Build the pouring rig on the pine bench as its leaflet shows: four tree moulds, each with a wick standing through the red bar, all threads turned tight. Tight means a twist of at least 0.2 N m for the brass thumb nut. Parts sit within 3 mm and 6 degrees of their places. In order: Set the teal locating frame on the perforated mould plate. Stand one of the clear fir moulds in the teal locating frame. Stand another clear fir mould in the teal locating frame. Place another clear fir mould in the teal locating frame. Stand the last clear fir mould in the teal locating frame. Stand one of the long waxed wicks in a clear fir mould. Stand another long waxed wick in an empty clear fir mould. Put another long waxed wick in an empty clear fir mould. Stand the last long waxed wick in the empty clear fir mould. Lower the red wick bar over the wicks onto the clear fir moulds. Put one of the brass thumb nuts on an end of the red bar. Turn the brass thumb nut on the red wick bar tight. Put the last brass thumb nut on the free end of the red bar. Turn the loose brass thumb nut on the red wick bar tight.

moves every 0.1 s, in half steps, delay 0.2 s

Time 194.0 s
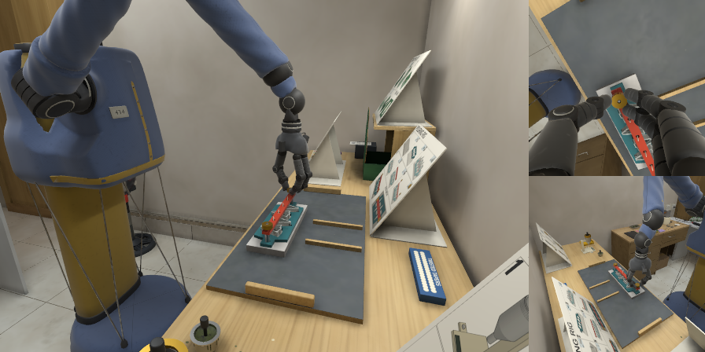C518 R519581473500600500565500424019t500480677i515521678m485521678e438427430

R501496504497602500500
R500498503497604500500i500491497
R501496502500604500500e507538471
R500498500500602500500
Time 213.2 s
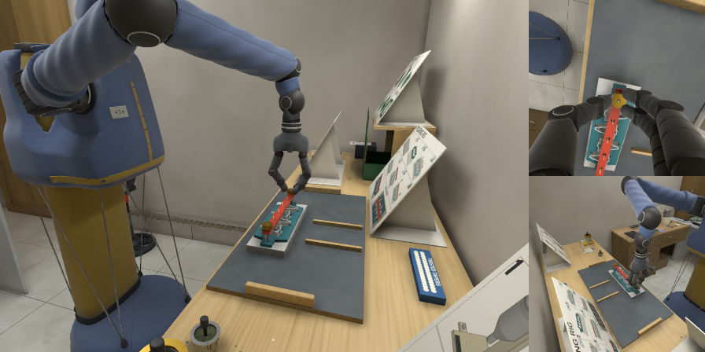C518 R518581472500600500599500485015t500481676i515518678m485518678e442468400

R500496500500414500500t500496500i500504500m500504500
R500496500500406500500e500472516
R498496501500402500500m500503500
R500494503502406499500i500502500
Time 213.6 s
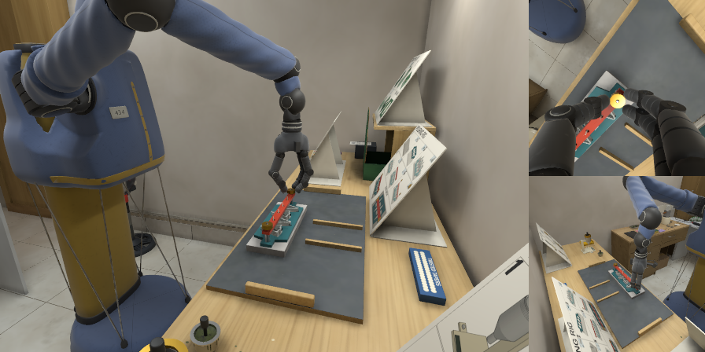C518 R519581472500600500592500539023t500476677i515521678m485521678e441461403

R501496502502412499500
R502498499500414500500
R501498502500410500500
R500498503500406500500
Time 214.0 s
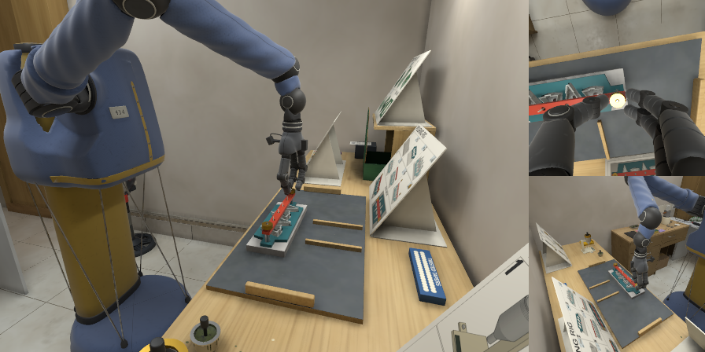C518 R519580472500600500545500589026t500475677i515524678m485523678e441456405

R500496503500402497500
R500496503502402499500e500472521
R500498503500402500500
R501496504499402498500e502470527
